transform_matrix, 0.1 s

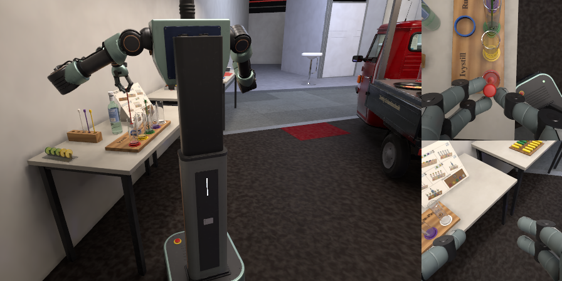R 581 -260 1297, 74 18 -64, 23 -97 0, 57, tips 0 -38 145, 12 37 146, -12 36 146. L 407 297 1166, 29 -15 -94, -51 -86 -2, 4, tips 0 11 145, 12 -14 147, -12 -7 146. Base. Camera -1095 251 1430, 89 -26 -38, -29 -96 -2
right matrix: 0.627 0.228 0.745 0.581 0.145 -0.974 0.176 -0.260 0.765 -0.003 -0.644 1.297; gripper: 0.057; thumb: 0.000 -0.038 0.145; index: 0.012 0.037 0.146; middle: -0.012 0.036 0.146
left matrix: 0.811 -0.508 0.291 0.407 -0.484 -0.861 -0.154 0.297 0.329 -0.016 -0.944 1.166; gripper: 0.004; thumb: 0.000 0.011 0.145; index: 0.012 -0.014 0.147; middle: -0.012 -0.007 0.146
base: 0.000 0.000 0.000

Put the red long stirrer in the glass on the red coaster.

right matrix: 0.627 0.228 0.745 0.580 0.145 -0.974 0.175 -0.260 0.765 -0.001 -0.644 1.298; gripper: 0.058; middle: -0.012 0.037 0.146
left matrix: 0.811 -0.507 0.293 0.407 -0.483 -0.862 -0.154 0.298 0.330 -0.017 -0.944 1.127; gripper: 0.000; thumb: 0.000 0.008 0.144; index: 0.012 -0.010 0.146
